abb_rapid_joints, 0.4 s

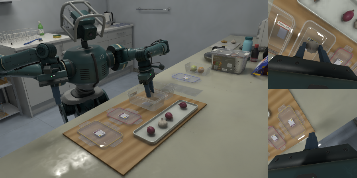R joints 136 64 -109 108 -78 95 50, 443 -322 171, 30 -5 -95, -14 -99 0, 0. L joints 108 34 -93 100 94 -96 -86, 482 143 80, 17 10 -98, 49 -87 0, 42. Torso joints 249. Base. Camera 1276 -529 569, -74 53 -41, 59 81 -4
T_ROB_R: MoveAbsJ [135.7,63.9,-108.6,107.6,-78.4,94.7,49.6], vmax, fine, tool0;
T_ROB_R: g_MoveTo 0.0;
T_ROB_L: MoveAbsJ [107.8,34.1,-92.8,99.6,94.1,-95.6,-85.7], vmax, fine, tool0;
T_ROB_L: g_MoveTo 41.8;
Set_torso [248.9];
Set_base [0.0,0.0,0.0];

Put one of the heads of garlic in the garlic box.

T_ROB_L: MoveAbsJ [103.5,34.8,-94.6,102.0,89.9,-92.0,-84.0], vmax, fine, tool0;
T_ROB_L: g_MoveTo 38.0;
Set_base [-0.2,-0.1,0.0];
